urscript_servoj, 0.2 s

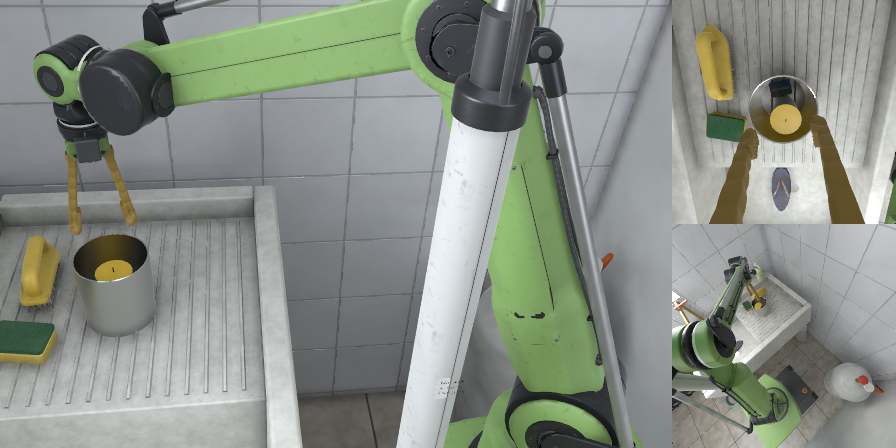R joints -58 24 112 0 90 46, 437 618 1034, -1 0 -100, 21 -98 0, 66. Torso joints 184. Camera -450 401 1714, 77 -14 -62, -13 -99 5
servoj([-1.0098, 0.4181, 1.9541, -0.0068, 1.5660, 0.7998])
rq_move(80)
set_torso([0.184])

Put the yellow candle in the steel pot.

servoj([-1.0112, 0.4006, 1.9130, -0.0071, 1.5639, 0.8007])
